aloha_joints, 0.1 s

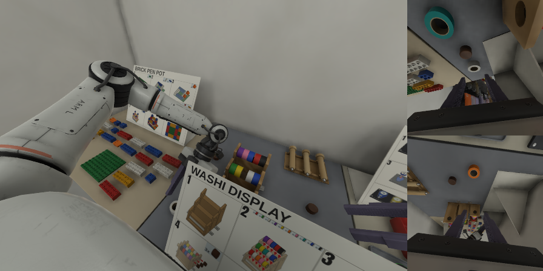R joints 116 69 -123 105 -39 61 110, 418 -195 167, -4 71 -70, -100 2 8, 50. L joints 102 33 -127 99 -54 93 37, 282 233 65, -68 20 -71, -27 -96 0, 58. Torso joints 384. Base. Camera 143 43 514, 67 39 -63, 51 -86 0
[1.780, 0.580, -2.217, 1.733, -0.942, 1.632, 0.654, 0.45, 2.020, 1.196, -2.150, 1.835, -0.673, 1.066, 1.922, 0.39, 0.384, 0.000, 0.000, 0.000]

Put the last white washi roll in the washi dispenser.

[1.781, 0.582, -2.216, 1.732, -0.943, 1.632, 0.649, 0.45, 1.997, 1.258, -2.146, 1.747, -0.679, 1.172, 1.825, 0.39, 0.384, 0.000, 0.000, 0.000]
